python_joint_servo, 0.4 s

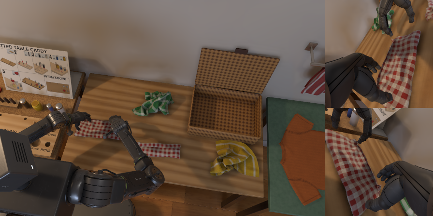R joints 19 32 -47 98 30 -53 12, 469 -102 74, -4 2 -100, 84 55 -3, 57, tips 13 4 104, 18 74 105, 3 74 105, -11 74 103, -23 76 92. L joints 19 28 -48 98 27 -54 13, 460 66 73, -4 -2 -100, -81 58 2, 59, tips 13 -3 104, 18 -75 106, 3 -75 106, -10 -75 102, -23 -77 91. Torso joints 855. Base. Camera -51 -435 1420, 45 6 -89, 15 -99 1
right.servo_j([0.330, 0.558, -0.812, 1.710, 0.530, -0.926, 0.213])
right.gripper.move(0.057)
right.move_thumb(0.013, 0.004, 0.104)
right.move_index(0.018, 0.074, 0.105)
right.move_middle(0.003, 0.074, 0.105)
right.move_ring(-0.011, 0.074, 0.103)
right.move_little(-0.023, 0.076, 0.092)
left.servo_j([0.327, 0.488, -0.840, 1.714, 0.473, -0.950, 0.219])
left.gripper.move(0.059)
left.move_thumb(0.013, -0.003, 0.104)
left.move_index(0.018, -0.075, 0.106)
left.move_middle(0.003, -0.075, 0.106)
left.move_ring(-0.010, -0.075, 0.102)
left.move_little(-0.023, -0.077, 0.091)
torso.move(0.855)
base.move(0.000, 0.000, 0.000)

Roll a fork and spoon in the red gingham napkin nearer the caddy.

right.servo_j([0.213, 0.492, -0.753, 1.828, 0.199, -1.068, 0.546])
right.move_thumb(0.013, 0.005, 0.104)
right.move_little(-0.023, 0.075, 0.092)
left.servo_j([0.212, 0.409, -0.788, 1.817, 0.164, -1.080, 0.487])
left.move_thumb(0.013, -0.003, 0.105)
left.move_middle(0.003, -0.074, 0.105)
